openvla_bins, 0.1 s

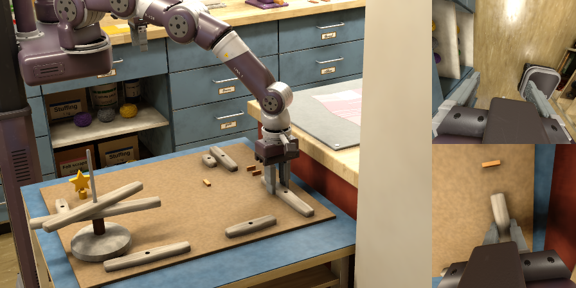R 149 102 1535, 5 92 39, 90 -21 38, 26. L -293 -377 2433, 5 92 40, 40 35 -85, 94. Base. Camera 737, -5 -92 -40

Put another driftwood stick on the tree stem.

126 118 123 128 128 128 0 128 128 128 128 128 128 255 128 128 128
